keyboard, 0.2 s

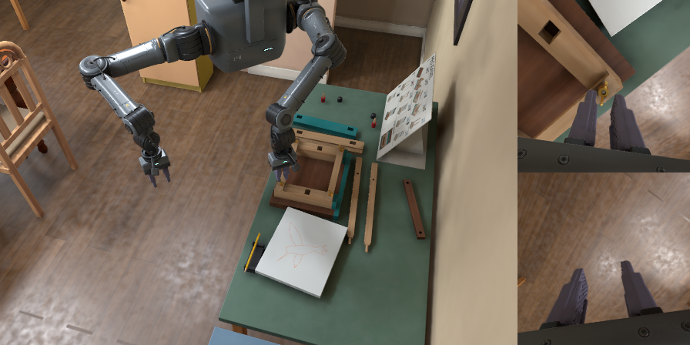R -391 1292 1095, 5 100 -3, -90 3 -44, 42. L 57 1324 1133, -1 100 0, -94 -1 -34, 20. Base. Camera 1464, -2 75 66, 100 2 0

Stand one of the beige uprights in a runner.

L> r3
